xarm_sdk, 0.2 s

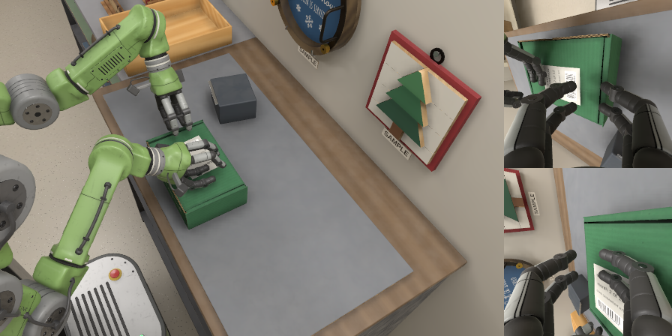R 470 -72 117, 82 -4 -57, -57 4 -82, 32, tips 19 -24 146, 18 24 147, -18 24 147, -18 -24 146. L 456 89 114, 0 -50 -86, 4 86 -50, 34, tips 19 25 146, 18 -25 146, -18 -25 147, -18 25 147. Base. Camera 225 -621 904, 33 51 -80, 86 -51 3
right.set_servo_cartesian([469.9, -71.5, 117.2, -125.0, 0.5, -93.4])
right.set_gripper_position(217)
right.move_thumb(18.6, -23.8, 146.5)
right.move_index(18.4, 24.3, 146.9)
right.move_middle(-18.4, 24.0, 146.7)
right.move_ring(-18.4, -23.7, 146.4)
left.set_servo_cartesian([456.2, 89.3, 113.5, -149.8, 0.9, 178.0])
left.set_gripper_position(229)
left.move_thumb(18.9, 25.3, 146.1)
left.move_index(18.4, -24.7, 146.3)
left.move_middle(-18.4, -24.8, 146.5)
left.move_ring(-18.4, 25.4, 146.7)
base.move(0.0, 0.0, 0.0)

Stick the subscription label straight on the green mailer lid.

right.set_servo_cartesian([468.8, -73.0, 109.3, -125.1, 0.0, -93.4])
right.set_gripper_position(270)
right.move_thumb(18.6, -23.8, 147.1)
right.move_index(18.4, 32.6, 148.2)
right.move_middle(-18.4, 33.3, 148.0)
right.move_ring(-18.4, -24.2, 147.1)
left.set_servo_cartesian([458.0, 130.6, 104.0, -150.2, 0.5, 178.4])
left.set_gripper_position(228)
left.move_index(18.4, -24.9, 146.0)
left.move_middle(-18.4, -25.0, 146.1)
left.move_ring(-18.4, 25.0, 146.6)
